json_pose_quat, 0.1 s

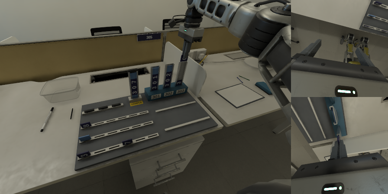R 588 -377 233, 0 0 -100, 100 0 0, 3. L 280 320 303, 0 0 -100, 0 -100 0, 110. Base. Head -18 42. Camera 120 -26 461, 71 -23 -67, -31 -95 0
{"right": {"position": [0.588, -0.377, 0.233], "rotation": [0.002, -0.709, -0.706, 0.001], "gripper": 0.003}, "left": {"position": [0.280, 0.320, 0.303], "rotation": [0.000, 1.000, 0.000, 0.000], "gripper": 0.110}, "base": [0.000, 0.000, 0.000], "head": [-0.313, 0.734]}

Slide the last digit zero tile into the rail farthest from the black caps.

{"right": {"position": [0.588, -0.377, 0.230], "gripper": 0.000}, "left": {"position": [0.279, 0.320, 0.303]}}
